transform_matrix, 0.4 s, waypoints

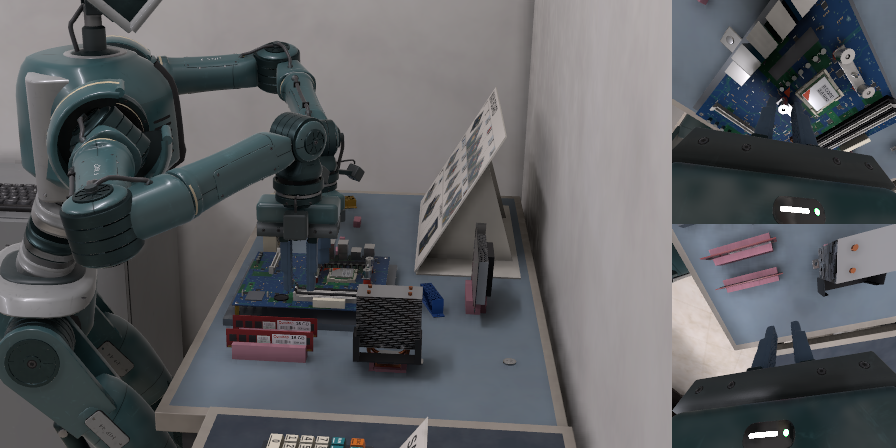R 303 -395 154, 0 0 -100, 96 -27 0, 21. L 389 -62 63, 0 0 -100, 29 -96 0, 22. Base. Camera 101 -1721 708, 18 93 -33, 98 -19 0
right matrix: 0.271 0.962 0.002 0.303 0.963 -0.271 0.001 -0.395 0.001 0.002 -1.000 0.154; gripper: 0.021
left matrix: 0.957 0.289 0.003 0.389 0.289 -0.957 0.000 -0.062 0.003 0.001 -1.000 0.063; gripper: 0.022
base: 0.000 0.000 0.000

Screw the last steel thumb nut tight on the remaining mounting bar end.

right matrix: 0.271 0.963 0.004 0.304 0.963 -0.271 0.001 -0.396 0.002 0.003 -1.000 0.154
left matrix: 0.382 0.924 0.000 0.388 0.924 -0.382 0.002 -0.062 0.002 0.000 -1.000 0.064
